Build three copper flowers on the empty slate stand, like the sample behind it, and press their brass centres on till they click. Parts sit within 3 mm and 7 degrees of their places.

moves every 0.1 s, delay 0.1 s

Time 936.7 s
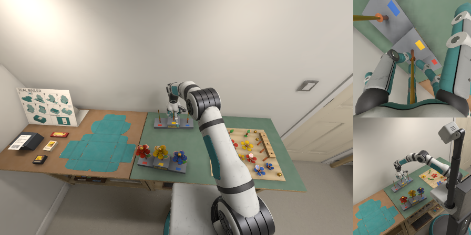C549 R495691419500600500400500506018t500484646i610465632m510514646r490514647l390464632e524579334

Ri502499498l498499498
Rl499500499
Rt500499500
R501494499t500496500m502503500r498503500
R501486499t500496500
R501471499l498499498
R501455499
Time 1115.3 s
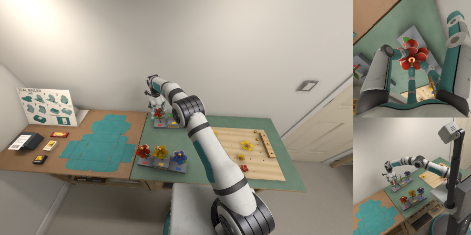C550 R467679420500600500600500499038t500473646i598468640m516522646r483522646l402468641e512587332

hold
hold
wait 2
R502499498
hold
hold
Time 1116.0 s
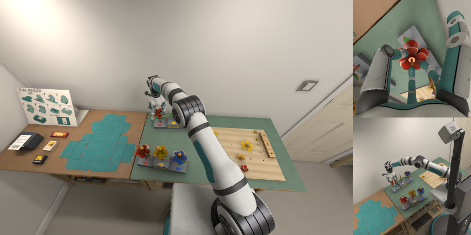C549 R467679420500600500600500499038t500473646i598468640m516522646r483522646l402468641e512586332

hold
R502498499t500501499i501500500m498498499r502499499l499500499
Rt500498500i506498496m501501500r500502500l493498495
R501497498t500494501i510497493m503505500r497505501l488496491
R501496498t500493501i511496491m504506500r496506501l488496491
R501496498i509497493m504506500r496505500l491497493
R501497499i506498495
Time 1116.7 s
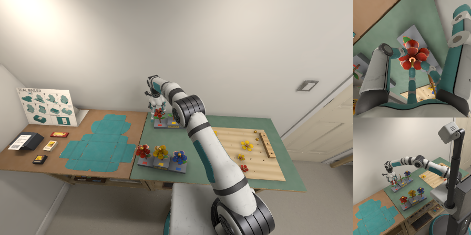C549 R468678420500600500600500499051t500466647i610464631m519527646r480527647l389464631e512586332

R501497499m501501500
R501497499
R501497498
hold
hold
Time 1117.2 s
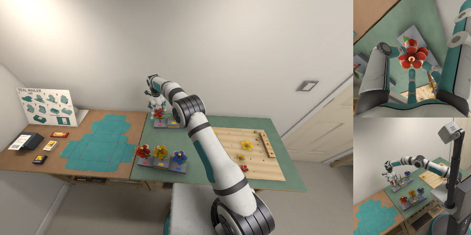C550 R468677420500600500600500499053t500466647i612463630m520528646r479528646l388464630e512585332

hold
hold
R502491499t500503500i501500499m498498500r501498500
R503482498t500502500m499499500r501499500
R510474493500499501500t500504498i499501501m498497499r502497499l502501501
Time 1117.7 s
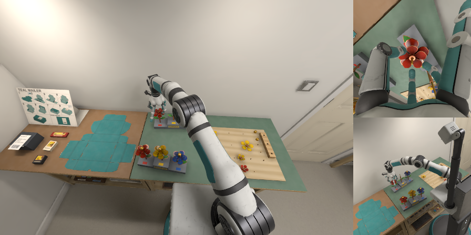C550 R468675420500600500600500499051t500467647i612464630m520527646r480528646l388464630e513584331

R519472486500497501500t500501500i501500498m499498500r501499500l499500499
R531478479500495500500t500501500m500499500
R540489474500493500500t500503499i501500499m499498499r501498499l499500499
R545496471500493500500t500499501i504499496m500500501r501499501l497499497
R546498470500493500500t500501500i503499497m499499500r501499500l498499498
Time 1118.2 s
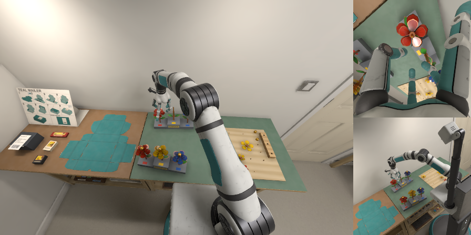C549 R482666410499600501600501508045t500471645i608465633m518525646r481526646l391465632e523562322

R546498469499492499500t500498501i504498496m500501501r500501501l497499497
R546498469499492499500i502499498r500500501l496499496
R546500470500493500500
R547503470500493500500i504499496
R546508470500493499500i504499496r500500499
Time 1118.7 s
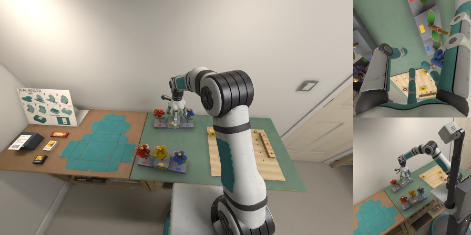C549 R507666395499600501598500522047t500469646i608465633m518526647r481526647l389465631e534547310

R544513471500493499500
R544515471499493500500
R544515471499493500500
R544516471500493500500
R544516471500493499500
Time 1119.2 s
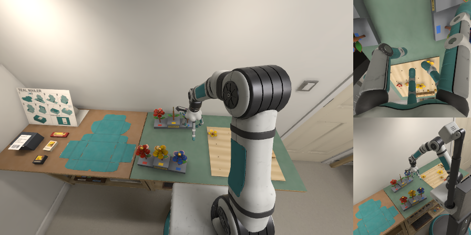C549 R533675378499600500593501536047t500469646i609465633m518526647r481526646l389465631e543542304

R544515471500493499500
R544515471500492500500
R544516471500493500500
R544516471500493499500
R544516471500493499500
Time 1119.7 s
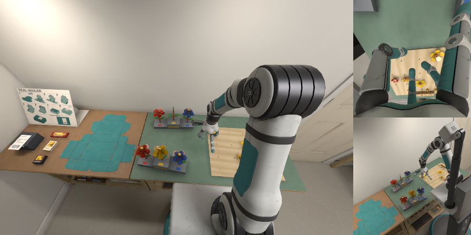C549 R554683364499600500588500547047t500469646i609465633m518526647r481526646l389465631e552539301

R544515471500493499500
R544515471500493500500
R544516471500493500500
R544516471499493499500
R544516470499493499500
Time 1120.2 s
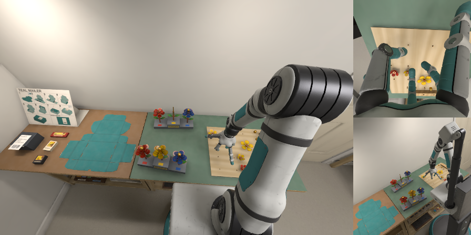C549 R577692349499600500581501559047t500469646i609465633m518526647r481526646l389465631e564541300

R544515471500493499500
R544516471500492499500
R543516471500492499500
R542516472500493499500
R536518477500495499500
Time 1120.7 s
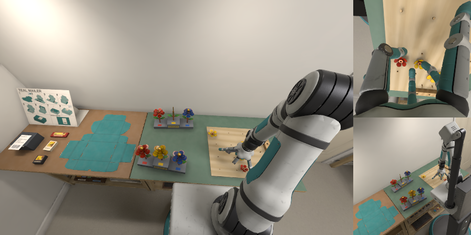C549 R600701333499600500572500570047t500469646i609465633m518526647r481526646l389465631e579545300

R527520483500496499500
R515518490
R506513496500499500500
R501507499
R500501499
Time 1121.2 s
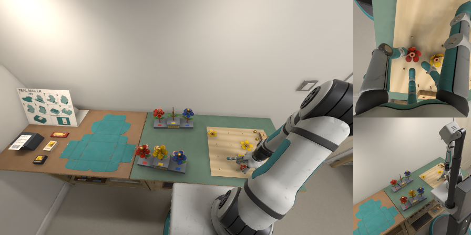C549 R610710327499600500568500573047t500469646i609465633m518526647r481526646l389465631e588551302

hold
hold
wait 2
R499500500
hold
hold
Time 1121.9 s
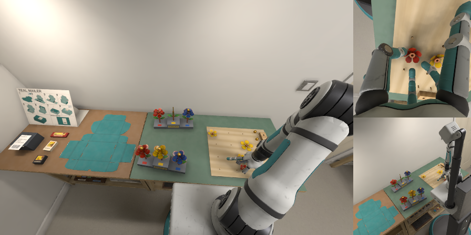C549 R610710327500600500568500573047t500469646i609465633m518526647r481526646l389465631e588551302

hold
R499502499
R499504499
R499506500
R499507500
R499506499
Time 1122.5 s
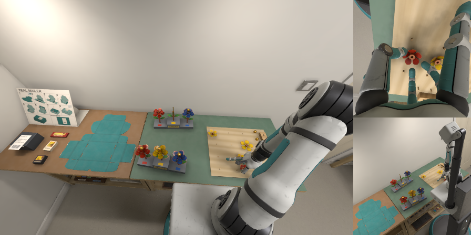C549 R610712328500600500568500573047t500469646i609465633m518526647r481526646l389465631e589553304

R500504499
hold
hold
hold
Rt500503500m498497500r501498500l498499498
Rt500507500m496494500r504495500
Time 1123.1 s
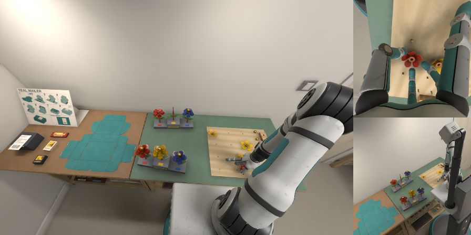C549 R610714327500600500568500573046t500469647i609465633m518525647r482525646l389464631e590554305

Rt500510500m494492500r505493500
Rt500505500m497495500
Rt500504500m497496499
Rt500501500m499498499
Rt500504498i503499497m497496498r502498499l499500499
Rt500505498i500500499m497496498r502497499l502500502
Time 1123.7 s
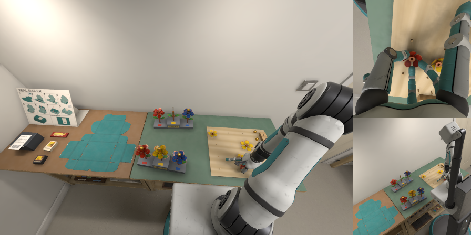C549 R610714328500600500568500573030t500478647i609465633m513519647r486519646l389464631e590554304

Ri498500501m497496498l504501503
Rt500502499i499500501m498497499r501499499l504501503
Rl503501502
Rl504501503
Rl505502503
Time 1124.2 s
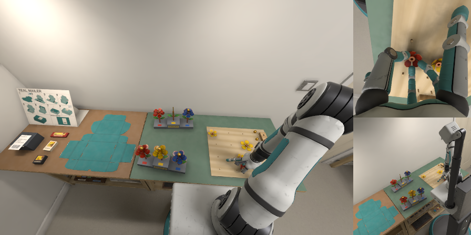C549 R610714328500600500568500573028t500479646i605466636m513518647r486518646l394466635e590554304

R499495499
R499488499
R495479502500501499500
R487471507500502500500
R476470514500504500500
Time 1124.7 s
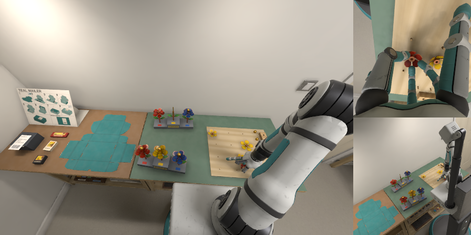C549 R608707328500600500569500573028t500479646i606465635m513518647r486518646l399467638e584548301

R466476522500506500500
R458482526500507500500t500503499r502499499l500500501
R456483528500507501500i499500500m497497498r502498499l501500501
R456482528500507501500t500504498i499501501m497496498l503501502
R456482528500507501500i498501501
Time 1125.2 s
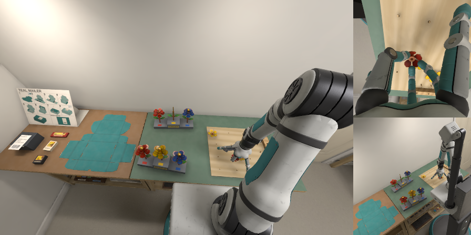C549 R589696341500600500577500564028t500479646i605466636m513518647r486518646l399467639e567541300

R456482528500507501500i496501503
R456483528500507501500
R456482528501507500500i496501502l501500501
R456482528501508501500
R456482528500508501500
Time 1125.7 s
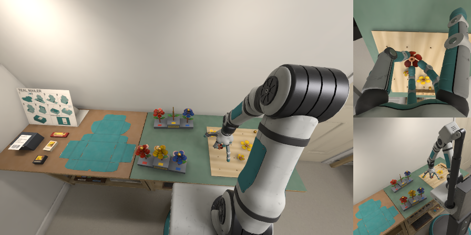C549 R564686357501600500585499553028t500479646i600467639m513518647r486518646l401468640e555539300

R457482528500507501500i498501501
R457482528501507501500
R457483528501507501500
R457483527500507501500t500503499m498497498
R457482528500507501500m497496498
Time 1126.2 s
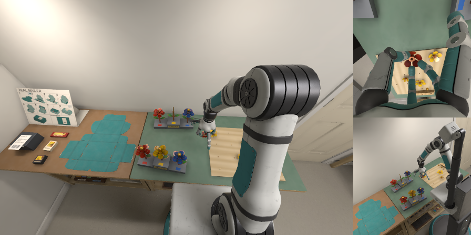C549 R538676374501600500592500540028t500479646i598468640m513518647r486518646l402468641e545541303

R457481528500507501500
R457482527500507500500i501500500m498497499r502499500l499500499
R457482527501507500500i502499499l498499499
R457483527501507501500i502499499l497499498
R457485528500508501500t500502499i502499499r501499499
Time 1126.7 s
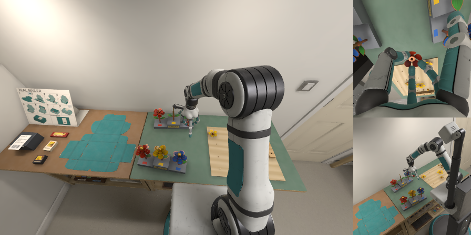C549 R516668388501600500596499528028t500479646i599468640m513518647r486518647l400468640e536545308

R456488529500508501500
R455490529501507501500
R455490528501507500500
R456490528500508500500
R456491528500508501500
